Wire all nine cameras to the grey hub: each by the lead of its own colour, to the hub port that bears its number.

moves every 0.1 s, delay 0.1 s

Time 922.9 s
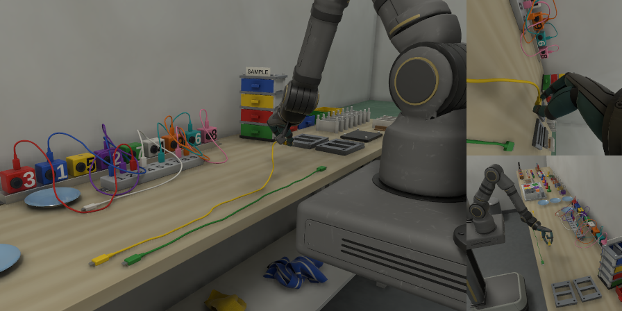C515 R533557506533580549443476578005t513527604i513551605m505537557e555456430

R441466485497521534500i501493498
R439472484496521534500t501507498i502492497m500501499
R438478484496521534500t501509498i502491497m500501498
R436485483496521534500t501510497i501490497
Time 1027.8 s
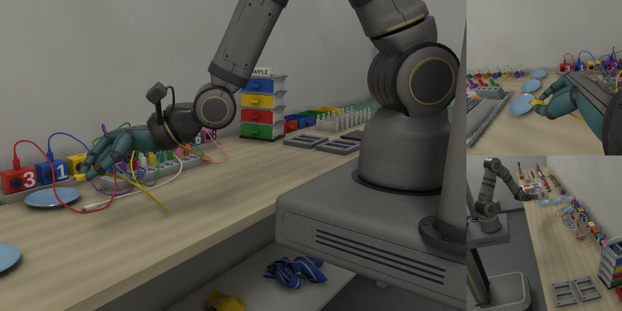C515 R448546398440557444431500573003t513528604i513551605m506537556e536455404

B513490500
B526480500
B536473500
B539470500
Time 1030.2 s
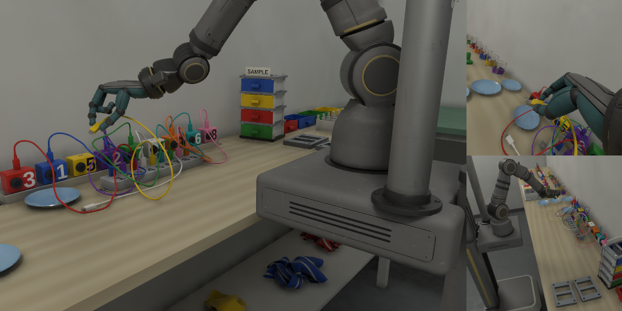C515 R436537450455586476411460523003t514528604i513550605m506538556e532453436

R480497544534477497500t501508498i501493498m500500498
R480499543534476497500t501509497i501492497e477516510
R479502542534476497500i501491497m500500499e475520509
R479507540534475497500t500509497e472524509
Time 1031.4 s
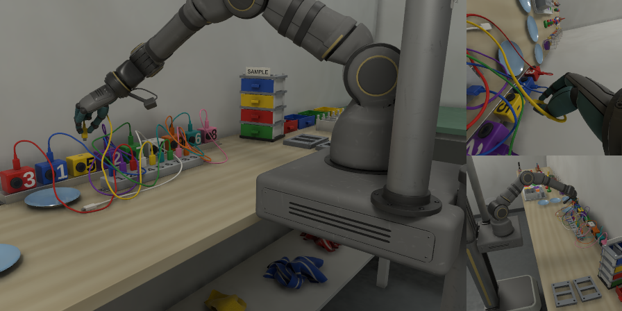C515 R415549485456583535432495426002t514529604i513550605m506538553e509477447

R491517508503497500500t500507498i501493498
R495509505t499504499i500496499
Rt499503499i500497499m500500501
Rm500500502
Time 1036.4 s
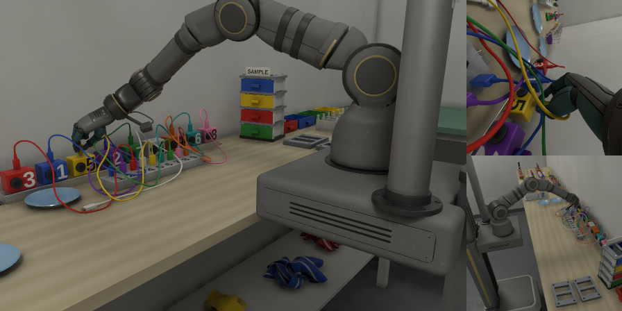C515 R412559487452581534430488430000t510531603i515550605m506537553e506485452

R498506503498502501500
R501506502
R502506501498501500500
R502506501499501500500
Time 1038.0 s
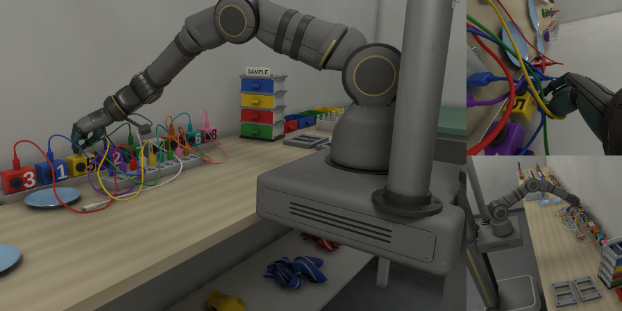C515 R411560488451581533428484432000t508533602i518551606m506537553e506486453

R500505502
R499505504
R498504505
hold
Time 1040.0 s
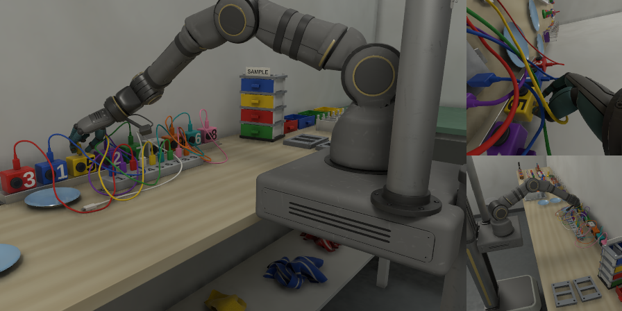C515 R411560488451581532429484432013t513521604i514558605m505536561e506486453

R500498499502497496500t500499500i499499500m500500501
R499497498504494492500
R498497497506492490500t499501500
R498496497506491490500
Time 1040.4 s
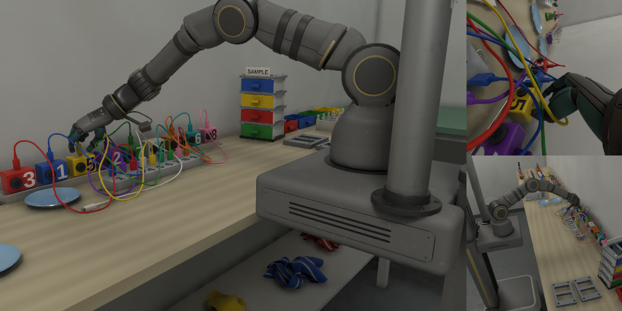C515 R411560488454583533431490429016t513519604i512559605m505536562e506486453

R499496498505492491500t500501500
Rt500501500
R500498499502497497500
R500499500
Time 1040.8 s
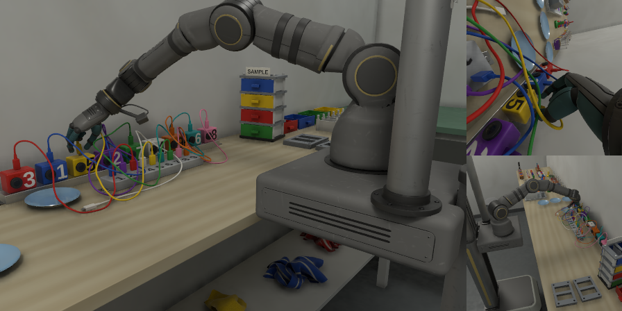C515 R411559487459585533436499423015t513520604i512558605m505536562e504489451

hold
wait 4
R501500500
hold
hold
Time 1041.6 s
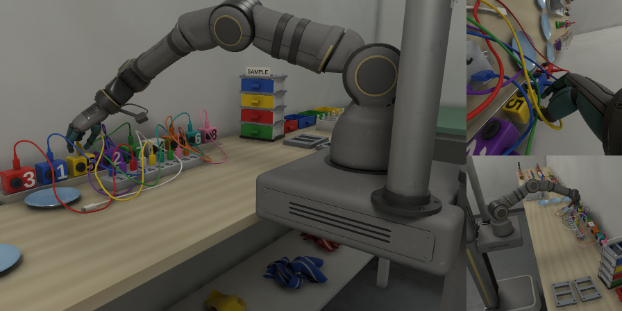C515 R411559487459585534437500423014t513520604i512558605m505536562e504489451

hold
R500499502t500501500i500499500
R500498504t501505499i501495499m500500499
R499498506t500501500i500499500m500501500
R498498508t500504499i500496499m500500499
R497498508t500500501i500500501m500500501
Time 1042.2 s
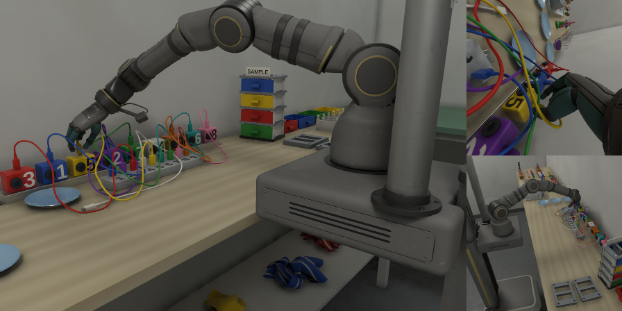C515 R410559488459585534436500423011t513523604i513556605m505537562e504490451

R497498507t500502500i500499500m500500501
Rt500506499i501495499m500500498
Rt500499500i500501500m499500500
Rm500500501
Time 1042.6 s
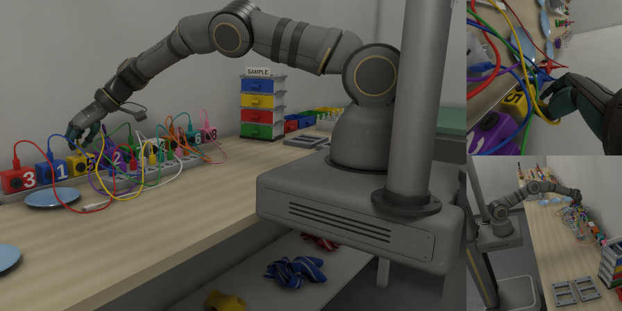C515 R409558489459585534436500423006t513526604i513553604m505536561e504492453

hold
hold
R500498501t500504500i500496500
hold
R500498501t500504500i500496500
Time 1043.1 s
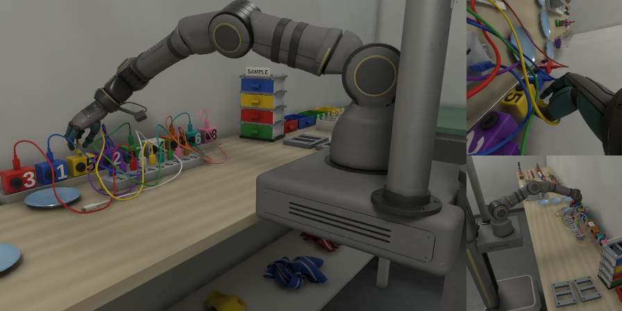C515 R409558489459585534436500423009t513524604i513555605m505536563e504492453

Rt500504500i500496500
Ri500496500
Rt499500500i500499500
R502499500501500502500t501510497i502489497m500500498
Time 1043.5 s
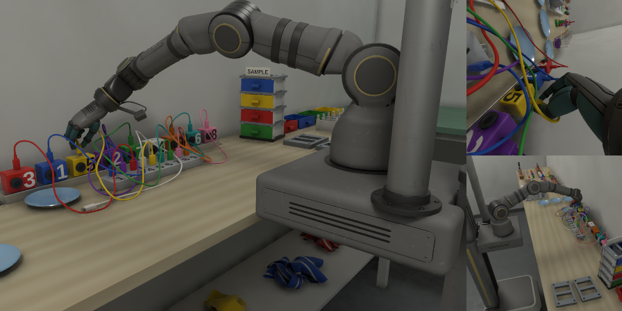C515 R409558490459585534436500423003t513528605i513551606m505536563e504492453

R503500499502500503500t502521492i504479491m500500497
R504501499503500504500t503527488i505474487
R504502498504500505500m500500497
R504503498504500505500
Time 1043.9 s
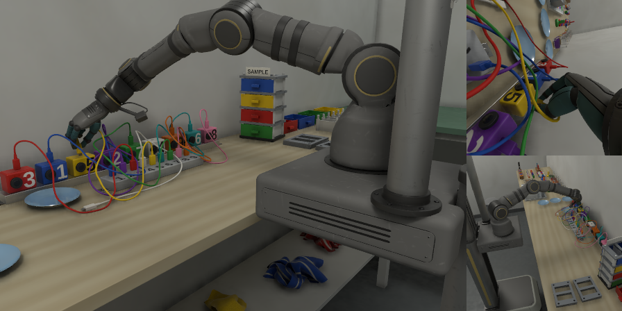C515 R409558489457583535436500423001t513530604i513549605m505537560e504490452

R504504498504500504500m500500497
R503504499503500503500i505474487
R503505500
Rm500500497
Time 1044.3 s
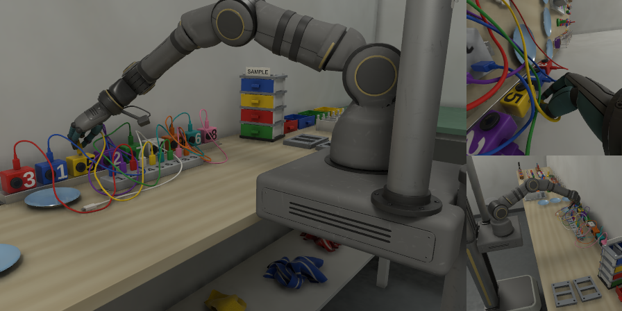C515 R410558489453579538437500423000t512530604i513549605m506537557e505487451

hold
hold
Rm500501498
hold
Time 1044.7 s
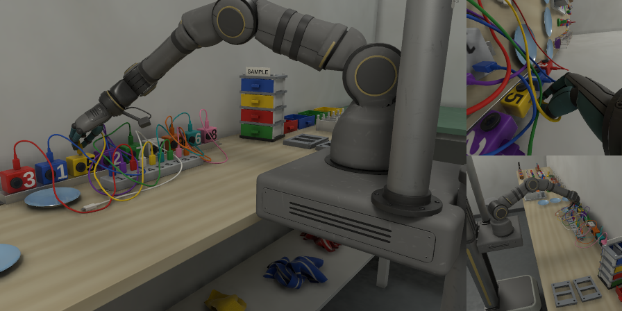C515 R410558488452579539437500423000t511531604i513550605m506537554e506486451

hold
R501505502t505527487i505472485
R500506503
R500507504
hold
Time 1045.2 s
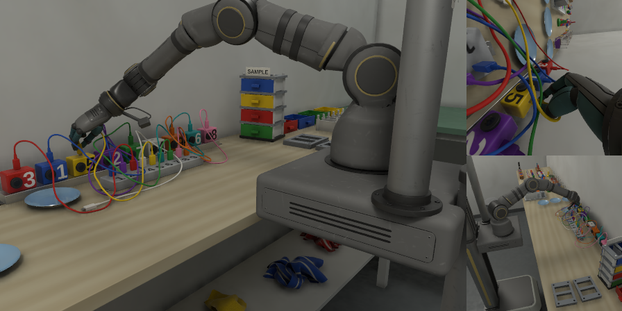C515 R410558488452578539437500423000t510531604i514550605m506538553e505487451

hold
hold
R503506502
R505506500
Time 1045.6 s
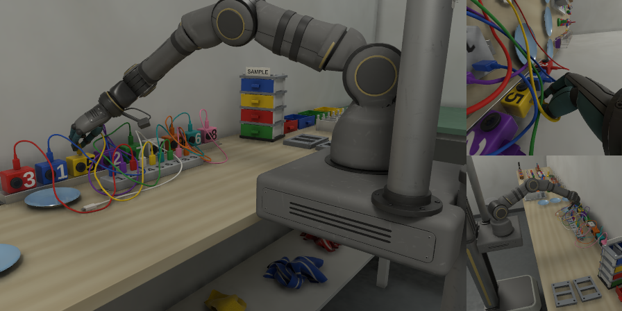C515 R410559489452578539437499423000t509531603i514550605m506538553e505487452

R506506500
R504506501
R501506504
R498507506
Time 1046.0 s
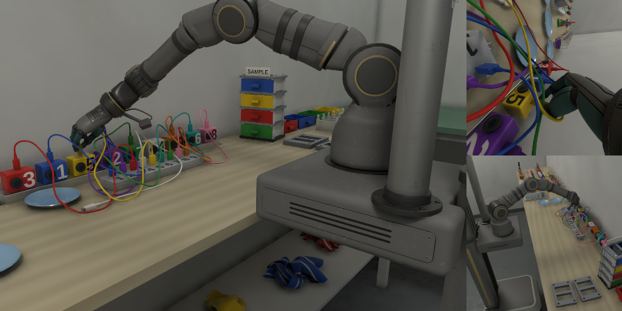C515 R411559488452578539437499423000t508532603i514550606m506538553e506486451

hold
hold
R503507503
R506507501
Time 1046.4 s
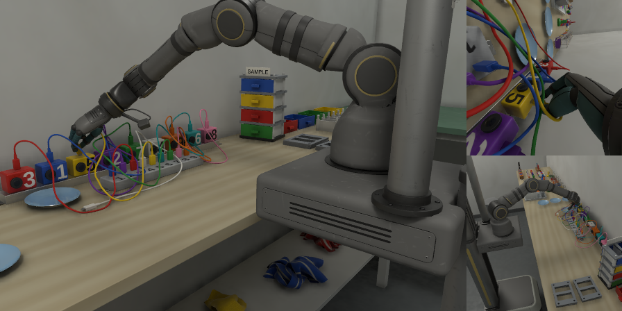C515 R410559489452578539437499423000t507532603i514550606m506538553e505488452

hold
hold
R502507504
R500507505
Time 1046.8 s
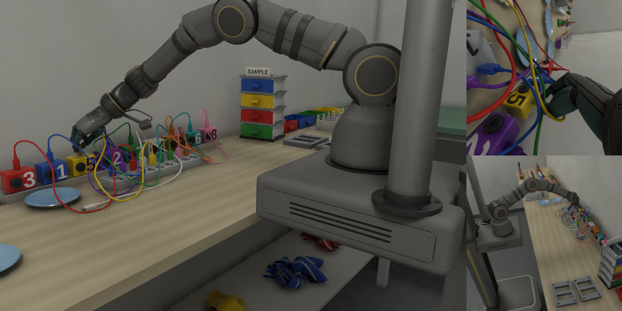C515 R411559488452578539437499423000t507532603i514550606m506538553e506486451

hold
R501507504
R502507504
hold
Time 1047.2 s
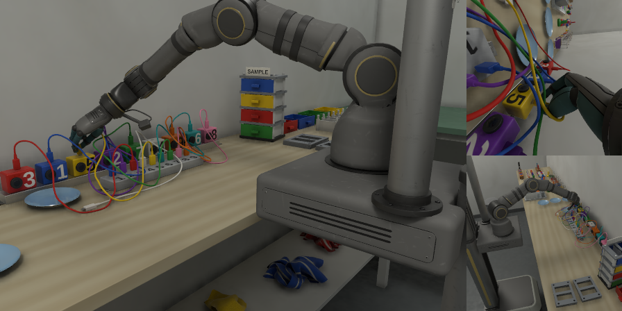C515 R411559488452578539437499423000t506532603i514550606m506538553e505487452

hold
R503507504497503501500
R503507505495505503500
R503507506493507504500
R503507507493507505500
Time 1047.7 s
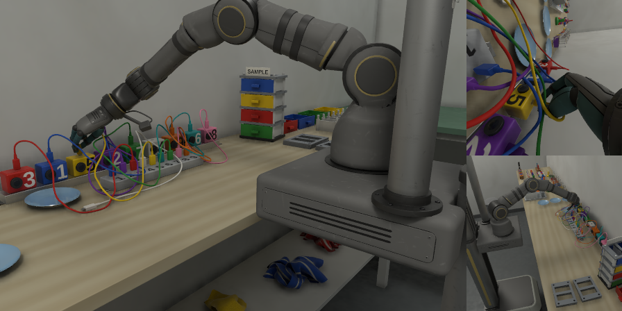C515 R411560488451578538435495424000t506533603i514550606m506538553e506487452

R502507507494505503500
hold
R501507506498502500500
hold
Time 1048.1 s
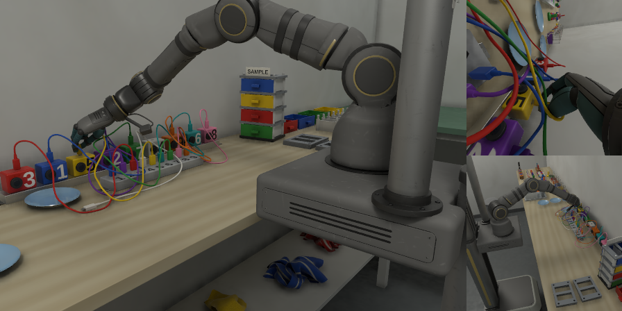C515 R411560489449578535432488428000t506534602i514551606m506538553e507486454

R504507504
R506506502
hold
hold
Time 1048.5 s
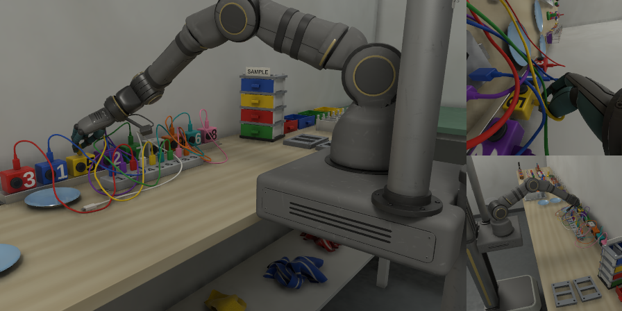C515 R411560488449578535431487429000t505534602i514551606m506538553e507486454

R501507505
R499507507
hold
hold
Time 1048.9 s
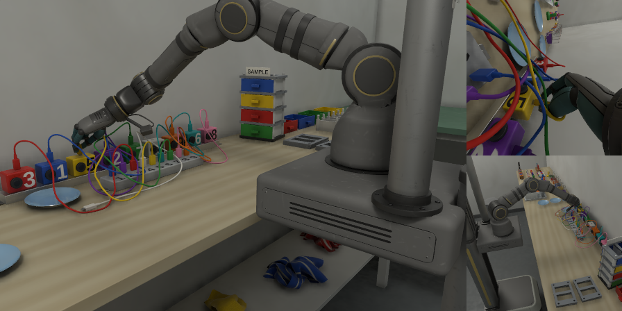C515 R411560489449578535431487429000t505534602i514551606m506538553e507486454

R503507504
R505507503
hold
hold
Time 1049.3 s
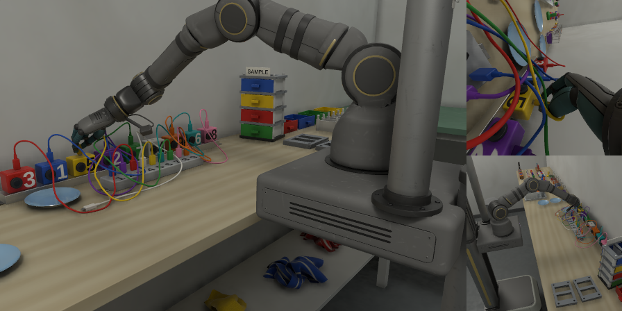C515 R411560488449578535431487429000t505534602i514551606m506538553e507486454

R502507505
R501507505i505469484
hold
hold
